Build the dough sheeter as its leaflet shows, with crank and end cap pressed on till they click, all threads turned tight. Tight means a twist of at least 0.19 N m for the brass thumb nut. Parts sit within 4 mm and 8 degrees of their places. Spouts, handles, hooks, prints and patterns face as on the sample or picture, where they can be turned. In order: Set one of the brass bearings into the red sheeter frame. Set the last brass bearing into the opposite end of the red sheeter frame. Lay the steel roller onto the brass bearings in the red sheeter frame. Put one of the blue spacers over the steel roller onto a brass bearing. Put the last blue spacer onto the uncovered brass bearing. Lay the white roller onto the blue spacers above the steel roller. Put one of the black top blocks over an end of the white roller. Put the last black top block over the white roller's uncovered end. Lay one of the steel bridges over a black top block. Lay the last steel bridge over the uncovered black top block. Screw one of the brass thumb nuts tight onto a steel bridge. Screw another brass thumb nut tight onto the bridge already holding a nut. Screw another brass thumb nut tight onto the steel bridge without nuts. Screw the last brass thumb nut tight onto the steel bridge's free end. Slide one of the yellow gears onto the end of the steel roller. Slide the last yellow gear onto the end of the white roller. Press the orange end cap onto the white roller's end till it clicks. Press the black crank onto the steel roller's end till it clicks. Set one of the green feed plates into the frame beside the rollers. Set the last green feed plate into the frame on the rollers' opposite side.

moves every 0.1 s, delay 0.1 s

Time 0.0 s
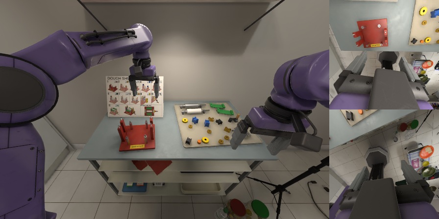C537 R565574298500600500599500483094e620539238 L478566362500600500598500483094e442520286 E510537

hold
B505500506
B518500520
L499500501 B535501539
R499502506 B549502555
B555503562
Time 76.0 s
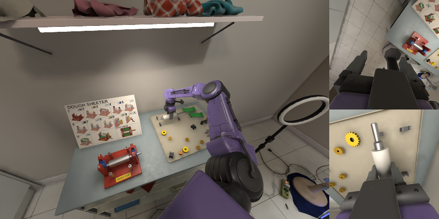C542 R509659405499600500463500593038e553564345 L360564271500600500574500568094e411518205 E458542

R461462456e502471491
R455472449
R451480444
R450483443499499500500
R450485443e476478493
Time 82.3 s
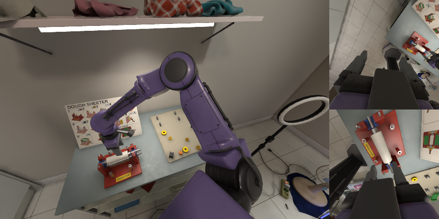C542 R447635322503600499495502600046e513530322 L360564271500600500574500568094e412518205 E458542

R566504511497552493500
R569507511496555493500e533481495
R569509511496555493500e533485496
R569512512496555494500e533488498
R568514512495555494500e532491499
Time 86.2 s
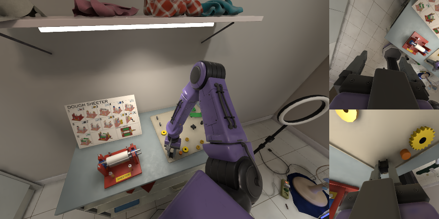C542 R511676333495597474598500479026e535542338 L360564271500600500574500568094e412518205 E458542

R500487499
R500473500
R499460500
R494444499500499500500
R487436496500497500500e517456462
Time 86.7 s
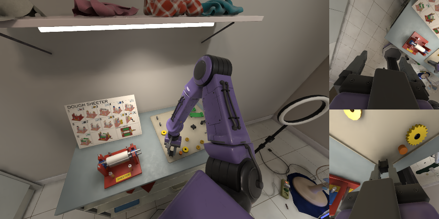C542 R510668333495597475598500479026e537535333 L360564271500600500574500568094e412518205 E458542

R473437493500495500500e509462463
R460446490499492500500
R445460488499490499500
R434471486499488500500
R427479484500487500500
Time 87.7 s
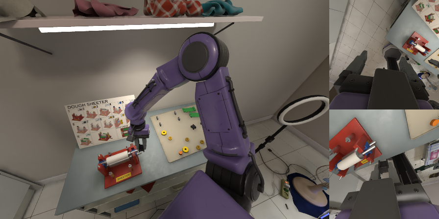C542 R466635324502597475600499507026e519522316 L360564271500600500574500568094e412518205 E458542

R423493482500487501500e452527494
R424495482500487501500
R428496483500487501500
R433499484500488501500
R443505487500490501500
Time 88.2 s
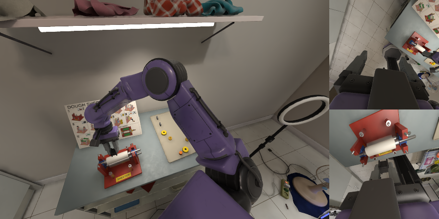C542 R434632316508597475596499527026e498534312 L360564271500600500574500568094e412518205 E458542

R454512489500492501500
R469521493
R482527496500497501500
R492525499
R497518500
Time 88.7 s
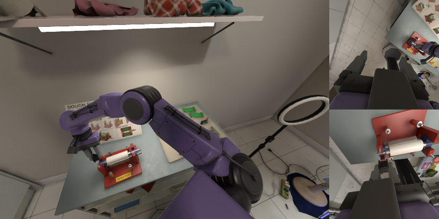C542 R415639312510597476592500538026e483551309 L360564271500600500574500568094e412518205 E458542

R499509500
hold
R501501500
hold
hold
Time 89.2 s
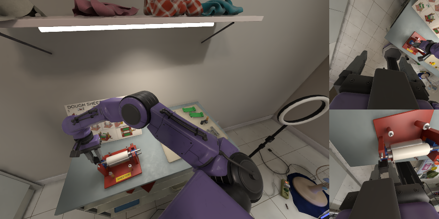C542 R414642312510597476592500538026e483553309 L360564271500600500574500568094e412518205 E458542

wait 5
R500500500
hold
R500503500
R499505500
R500509500
R500511500
R500516500
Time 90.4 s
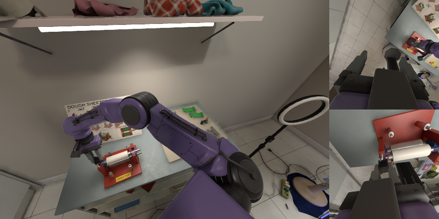C542 R414644312510597476592500538026e482554309 L360564271500600500574500568094e412518205 E458542

R500519499
R500517499
R500513499
R500506500
hold
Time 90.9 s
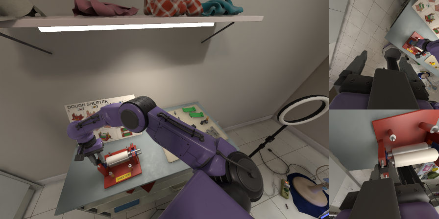C542 R414651312510597476592500538026e481558309 L360564271500600500574500568094e412518205 E458542

hold
hold
R500501500500500500510
R500501500500500500509
hold
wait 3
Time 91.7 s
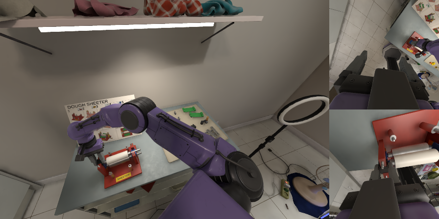C542 R414651312510597476592500538035e481558309 L360564271500600500574500568094e412518205 E458542

hold
hold
R500494500
R501486500
R501473501
R503462501
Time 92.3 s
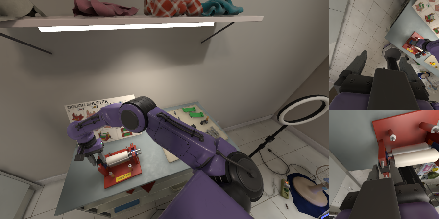C542 R414649312510597476592500538035e482555309 L360564271500600500574500568094e412518205 E458542

R510460505501499500500
R520465511
R536479521502498501500e529465514
R550490528502498501500
R562499534502497501500
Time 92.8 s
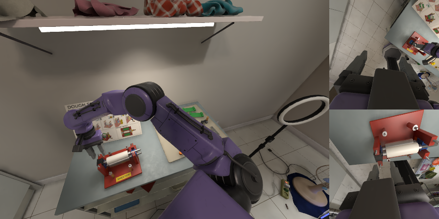C542 R420635315509597478592500539035e488544310 L360564271500600500574500568094e412518205 E458542

R567502537503497501500
R569503539503497501500
R570503539503497501500
R571503539503497501500e549482517
R571504540503497501500e549486516
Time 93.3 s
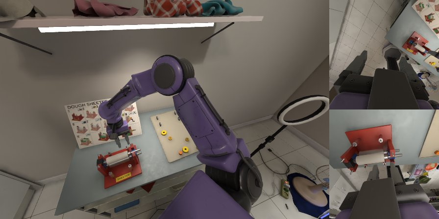C542 R448635331508598482590501543035e507531318 L360564271500600500574500568094e412518205 E458542

R571505540503498501500e549490514
R570506540503498500500e547493512
R570507539504497500500e547496510
R570508539504497500500
R571508540504497501500
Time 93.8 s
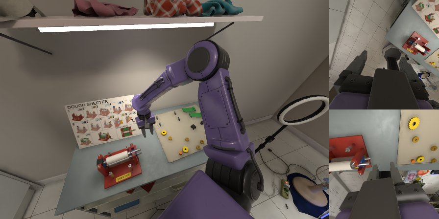C542 R478638348506599487588501547035e529526324 L360564271500600500574500568094e411518205 E458542

R571509540503497501500
R571509540503497501500
R571510540504497501500e546510505
R570511540504498501500e545513504
R570511540504498501511e544516503
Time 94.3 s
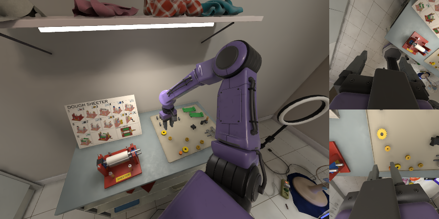C542 R512642366503600492586502552035e555529327 L360564271500600500574500568094e412518205 E458542

R571512540504498500500e540518502
R571512541504497500504e536519502
R570515540504497500500e523517504
R568519538503497501500e514518507
R559527533503498500500
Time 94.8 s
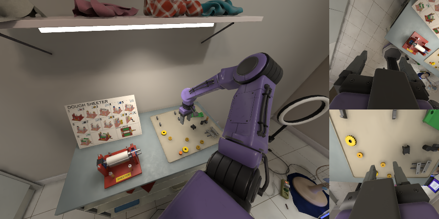C542 R541648383501600497583501555050e569538329 L360564271500600500574500568094e411518205 E458542

R547534526503499500500
R530538518
R519536510
R509527506
R505517502501500499500
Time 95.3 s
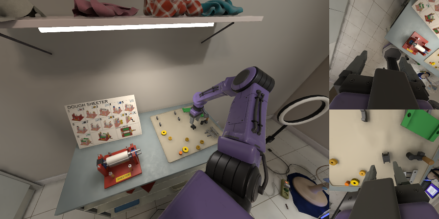C542 R557663392500600499583501556050e572549334 L360564271500600500574500568094e411518205 E458542

R501508501
hold
hold
hold
R501505501
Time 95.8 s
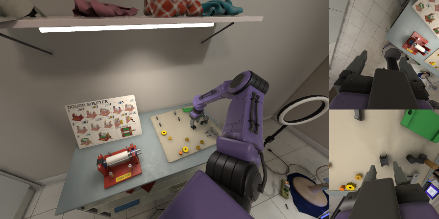C542 R558666392500600500583500556050e572551335 L360564271500600500574500568094e412518205 E458542

R501511500
R501520500
R501524499
R501523499e503518505
R500516500e503513503
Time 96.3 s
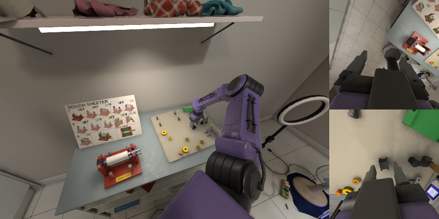C542 R558673392500600500583500556050e572555337 L360564271500600500574500568094e412518205 E458542

R500508500
hold
hold
hold
hold
R500500500500500500460
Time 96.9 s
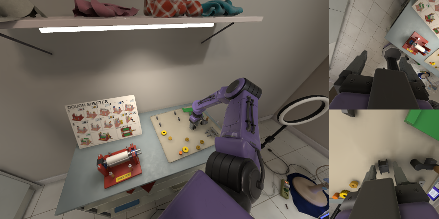C542 R558676392500600500583500556050e572558338 L360565271500600500574500568094e412518205 E458542

R500500500500500500460
R500500500500500500460
R500500500500500500490
R500500500500500500490
R500500500500500500490
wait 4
R500495499
R500488499
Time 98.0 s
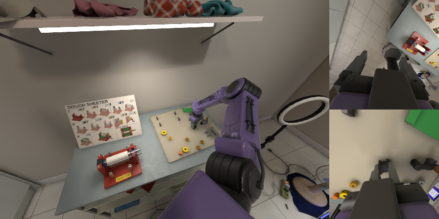C542 R558676392500600500583500556026e572559338 L360565271500600500574500568094e412518205 E458542

R500475500
R499463499
R494448497
R488440493
R477441486499501500500e482451479
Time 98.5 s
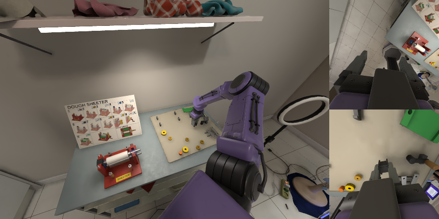C542 R557662392500600500583500556026e572545332 L360564271500600500574500568094e411518205 E458542

R466450478499502500500e471452480
R453464470499503500500e460456483
R443476465499503500500e459464485
R437485462499503500500e460472486
R436489461499503500500e462477486
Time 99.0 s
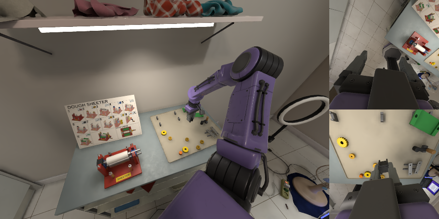C542 R540643381500600500585500553026e557527325 L360564271500600500574500568094e412518205 E458542

R436490460499504500500e462480486
R435491460499504501500
R435491460499504501500
R435492460499503501500
R435492460499503500500
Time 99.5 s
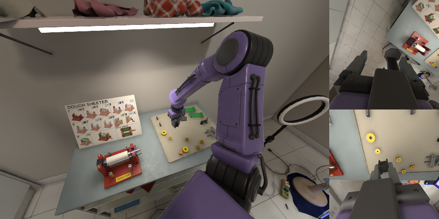C542 R515639366501600500587500549026e543520319 L360564271500600500574500568094e412518205 E458542

R434492459499503500500
R434492459499504500500
R435492459499504501500e467497482
R435493459499504501500e469500484
R436493460499503501500e469502484
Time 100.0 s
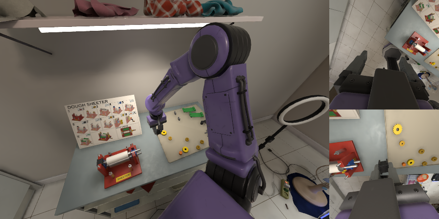C542 R487635349501600500590499544026e525517310 L360564271500600500574500568094e412518205 E458542

R438494462499503501500e467503482
R443496464499503501500e468505483
R451502469e471508487
R461510475500502501500e473511492
R474519483
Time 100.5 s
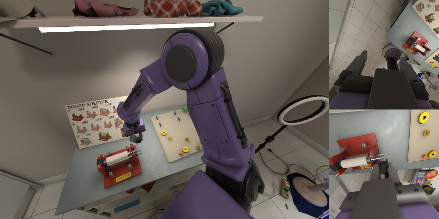C542 R461633333501600499592500540026e511518303 L360564271500600500574500568094e412518205 E458542

R485524491
R494522496
R498516499
R499509499
hold
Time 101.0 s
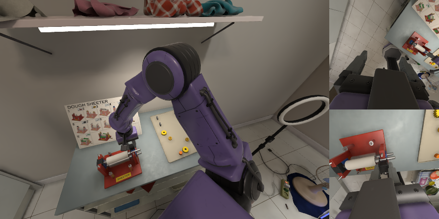C542 R454641328500600499592500538026e503523303 L360564271500600500574500568094e412518205 E458542

hold
R500500500
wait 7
R500503500
R500506500
R501509500
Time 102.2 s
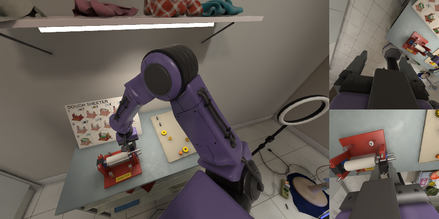C542 R454643328500600499592500539026e502524303 L360564271500600500574500568094e412518205 E458542

R501511500
R501515500
R500519500
R500517500
R500512500
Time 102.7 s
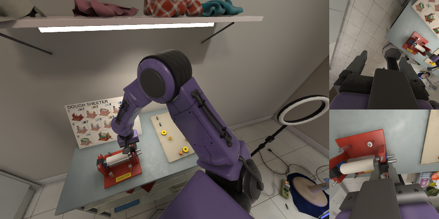C542 R454648328500600499592500538026e499527305 L360564271500600500574500568094e412518205 E458542

R500506500
hold
hold
hold
hold
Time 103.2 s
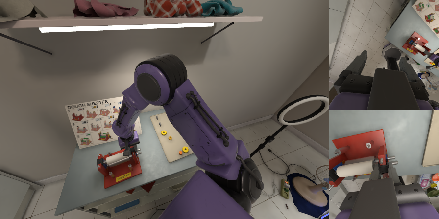C542 R454651328500600500592500539026e498528305 L360564271500600500574500568094e412518205 E458542

R500501500500500500510
R500501500500500500509
hold
hold
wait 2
R500494499
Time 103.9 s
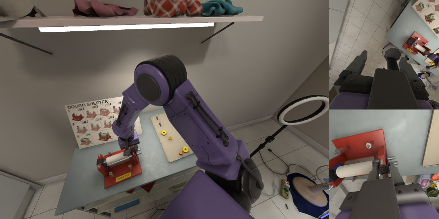C542 R454651328500600499592500539035e498529305 L360564271500600500574500568094e412518205 E458542

R500487500
R500475500
R503465501500501500500
R509463503500506500500
R518468507499511500500
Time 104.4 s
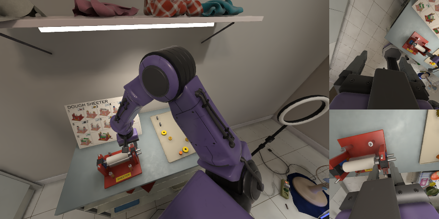C542 R455642328500600500593500538035e501524303 L360564271500600500574500568094e412518205 E458542

R530482513499519500500
R542494518499527499500
R555503523500535499500
R563506526500541499500
R569507528501544500500
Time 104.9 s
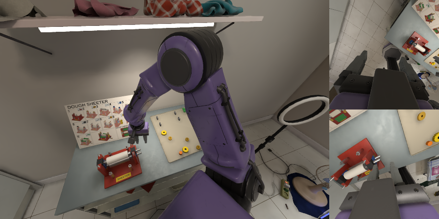C542 R474637336500600499600500496035e513517301 L360564271500600500574500568094e412518205 E458542

R571507528501545500500
R572507529501546500500
R571507529500546499500
R572508529500546499500
R572508528500546499500
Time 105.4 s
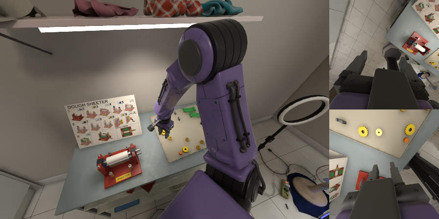C542 R502640348499600499578500438035e519515304 L360564271500600500574500568094e411518205 E458542

R573508528500546499500
R573507528500546499500
R573507528501546499500
R573508527501546499500
R573508527501546499500e522514525
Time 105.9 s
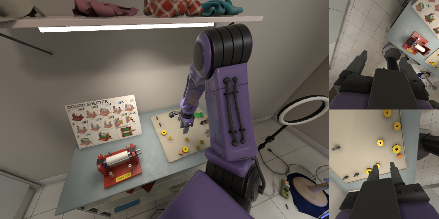C542 R533643360499600499519500402035e528518313 L360564271500600500574500568094e412518205 E458542

R573507527500546499500e523517526
R573507527500546499500e523519527
R574507527500546499509e522522527
R574508526500546498500e522525527
R573508526500545498508e523529526
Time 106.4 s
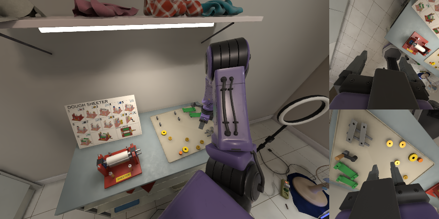C542 R565647371499600499451499413044e539525325 L360564271500600500574500568094e412518205 E458542

R568511524500543499500e524532525
R562515522501539499500e525534524
R550525518501531499500
R538533514501523499500
R523537509501514499500
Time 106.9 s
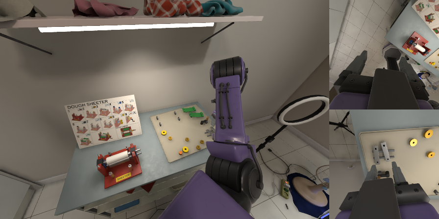C542 R593656381499600499409499458044e552542337 L360564271500600500574500568094e411518205 E458542

R513534506501508499500
R505525503
R501517501
hold
R499504500
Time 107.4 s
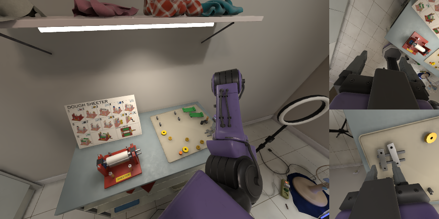C542 R597666382500600500406500465044e556550340 L360564271500600500574500568094e412518205 E458542

R500501500500500500500
hold
hold
hold
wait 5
R502505501500499500482
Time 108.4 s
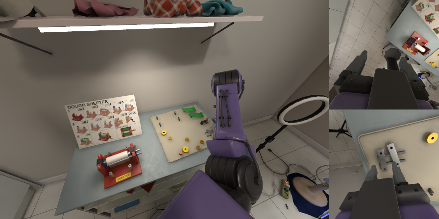C542 R597667382500600500406500465044e556551341 L360564271500600500574500568094e412518205 E458542

R503511502
R504519502
R502523502500499500500
R501522500
R500516500
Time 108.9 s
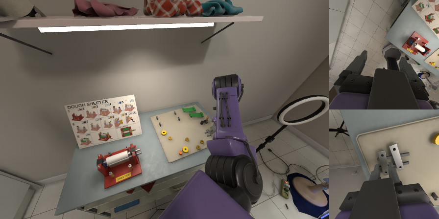C542 R598673383500600500407500463026e558555342 L360564271500600500574500568094e411518205 E458542

R500508500
R500503500
hold
hold
R500500499500500500474
hold
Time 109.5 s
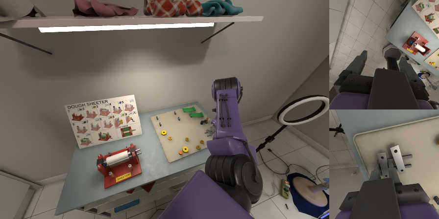C542 R598676383500600500407500463026e559558343 L360564271500600500574500568094e412518205 E458542

hold
hold
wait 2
R500494500
R500487500
R499474500
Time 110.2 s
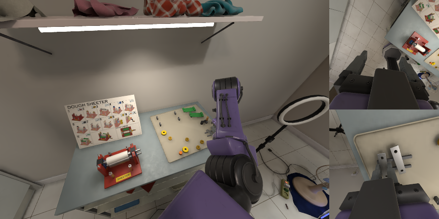C542 R598676382500600500407500463020e559558342 L360564271500600500574500568094e411518205 E458542

R498462499500499500500
R492449497500496500500
R484443494500492500500
R470447490499486500500
R457456485499480500500
